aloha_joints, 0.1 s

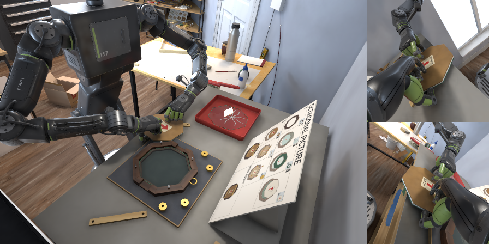R joints 44 46 -73 112 86 -41 -40, 352 -35 9, 1 25 -97, 5 97 25, 28, tips 16 17 107, 16 76 107, 7 44 74, -10 40 66, -21 39 59. L joints 35 52 -60 110 97 -48 -56, 354 90 8, 0 -27 -96, -2 96 -27, 27, tips 17 -17 106, 16 -76 108, 6 -44 74, -10 -40 66, -22 -39 60. Torso joints 461. Base. Camera 879 -453 632, -50 59 -64, 74 67 4
[0.609, 0.905, -1.044, 1.923, 1.687, -0.839, -0.978, 0.28, 0.017, -0.017, 0.106, 0.016, -0.076, 0.108, 0.006, -0.044, 0.074, -0.010, -0.040, 0.066, -0.022, -0.039, 0.060, 0.775, 0.807, -1.266, 1.952, 1.495, -0.716, -0.695, 0.29, 0.016, 0.017, 0.107, 0.016, 0.076, 0.107, 0.007, 0.044, 0.074, -0.010, 0.040, 0.066, -0.021, 0.039, 0.059, 0.461, 0.000, 0.000, 0.000]

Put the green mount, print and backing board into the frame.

[0.627, 0.913, -1.041, 1.951, 1.671, -0.847, -0.938, 0.27, 0.016, -0.019, 0.106, 0.016, -0.076, 0.108, 0.006, -0.044, 0.074, -0.010, -0.040, 0.066, -0.021, -0.039, 0.059, 0.788, 0.811, -1.260, 1.973, 1.490, -0.725, -0.669, 0.28, 0.016, 0.019, 0.106, 0.016, 0.076, 0.107, 0.007, 0.044, 0.074, -0.010, 0.040, 0.066, -0.021, 0.040, 0.059, 0.461, 0.000, 0.000, 0.000]
